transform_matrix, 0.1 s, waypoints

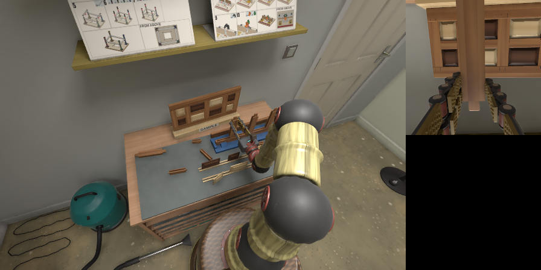R 583 -249 211, 100 -5 -1, 5 100 -2, 35. Camera 40 163 945, 57 -22 -79, -36 -93 0
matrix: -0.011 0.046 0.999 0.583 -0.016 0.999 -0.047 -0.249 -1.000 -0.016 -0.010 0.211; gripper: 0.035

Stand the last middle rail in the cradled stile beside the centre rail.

matrix: -0.049 0.045 0.998 0.579 0.000 0.999 -0.045 -0.246 -0.999 -0.002 -0.049 0.183; gripper: 0.000
